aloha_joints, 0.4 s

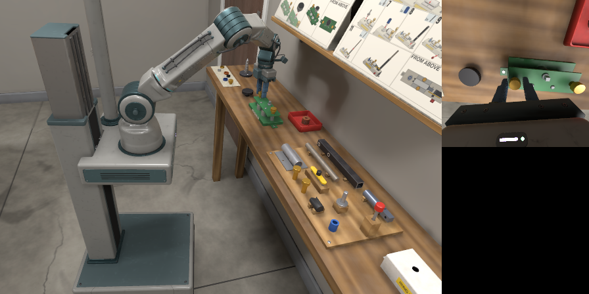R joints -2 48 51 86 -40 66 -141, 537 313 71, 0 -1 -100, 38 -93 1, 32. Torso joints 447. Base. Camera 248 -942 679, 8 81 -58, 100 -6 6
[-0.036, 0.833, 0.890, 1.508, -0.693, 1.148, -2.464, 0.29, 0.447, 0.000, 0.000, 0.000]

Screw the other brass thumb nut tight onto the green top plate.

[0.021, 0.895, 1.010, 1.507, -0.795, 1.199, -2.932, 0.29, 0.447, 0.000, 0.000, 0.000]
